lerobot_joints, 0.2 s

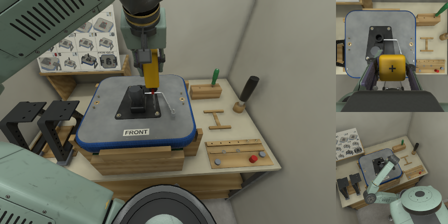R joints -74 114 44 118 66 100 123, 603 18 1130, 43 -1 -90, -1 -100 0, 41. Torso joints 599. Base. Head -4 47. Camera 236 -6 1328, 68 -5 -73, -7 -100 0
{"j1.pos": -74.0, "j2.pos": 113.9, "j3.pos": 43.5, "j4.pos": 118.0, "j5.pos": 66.2, "j6.pos": 100.4, "j7.pos": 122.8, "grip.pos": 34, "t1.pos": 598.9, "forward.pos": 0.0, "left.pos": 0.0, "turn_left.pos": 0.0, "pan.pos": -4.0, "tilt.pos": 47.0}

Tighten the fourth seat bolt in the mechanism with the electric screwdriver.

{"j1.pos": -72.3, "j2.pos": 114.5, "j3.pos": 44.6, "j4.pos": 117.2, "j5.pos": 66.8, "j6.pos": 100.1, "j7.pos": 122.5, "grip.pos": 27, "t1.pos": 599.0, "forward.pos": 0.0, "left.pos": -0.1, "turn_left.pos": 0.0, "pan.pos": -4.0, "tilt.pos": 47.0}
